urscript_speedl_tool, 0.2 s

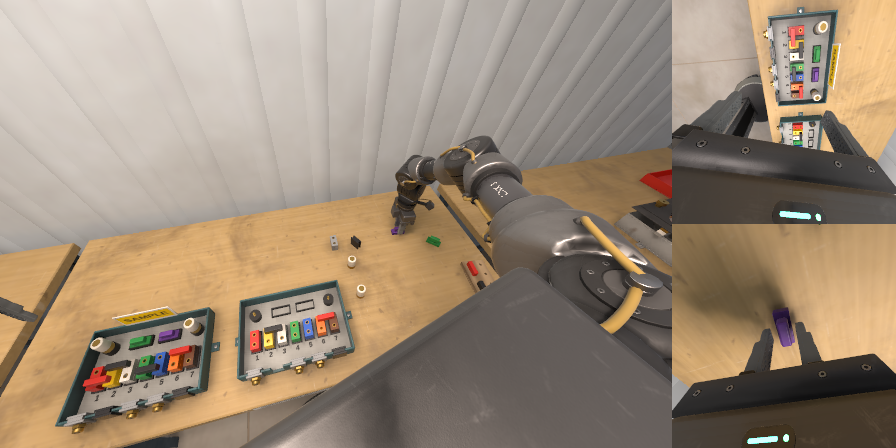R 253 724 616, 0 100 0, 11 0 -99, 32. L -506 384 79, 0 100 0, 7 0 100, 110. Base. Head -28 49. Camera 756, 0 75 66, 100 0 0

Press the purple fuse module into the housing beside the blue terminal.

speedl(in_tool([-0.003, 0.002, 0.006, 0.03, 0.00, 0.04]), a=5) # right
rq_move(182) # right
speedl(in_tool([0.000, 0.000, 0.000, 0.00, 0.00, 0.00]), a=5) # left
rq_move(0) # left
set_base([0.000, 0.000, 0.00])
set_head([0.00, 0.00])
